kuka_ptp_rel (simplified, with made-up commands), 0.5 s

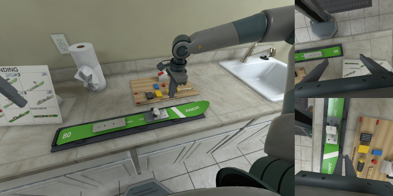R joints 121 46 -123 120 -77 71 -24, 520 -246 102, 1 -1 -100, 100 0 1, 10. L joints 123 67 -92 120 -64 108 -123, 439 374 275, 0 0 -100, 0 100 0, 128. Torso joints 713. Base. Head -14 46. Camera 133 -18 525, 67 -16 -72, -23 -97 0

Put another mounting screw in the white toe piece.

R: PTP_REL {A1 -1.13, A2 -4.30, A3 0.26, A4 10.62, A5 -4.64, A6 -4.24, A7 15.20}
R: GRIP(0.0)
L: PTP_REL {A1 -0.07, A2 -0.07, A3 -0.04, A4 -0.03, A5 -0.06, A6 -0.06, A7 0.01}
